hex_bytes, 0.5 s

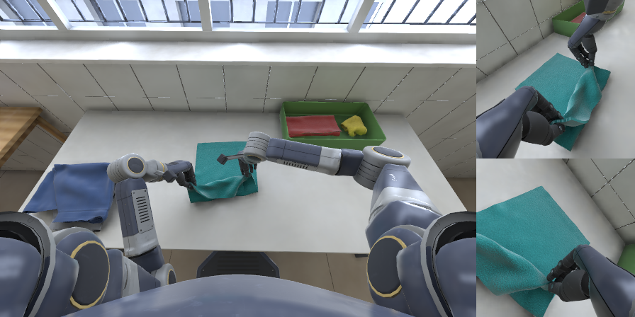R 29 630 326, 8 95 -29, -25 31 92, 0, tips 12 38 125, 22 52 126, 4 52 126, -12 47 120, -28 49 109. L -168 595 260, 26 93 -25, -40 -13 -91, 0, tips 16 -38 125, 21 -50 126, 2 -48 126, -13 -47 122, -27 -49 109. Base. Head 0 58. Camera 1487, 0 85 53, 100 0 0

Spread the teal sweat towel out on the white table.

7B39849068E07F87E6FFF80080080080080080080080080080080080080080080074E73691079C80778DFFF800800800800800800800800800800800800800800800800800800800800
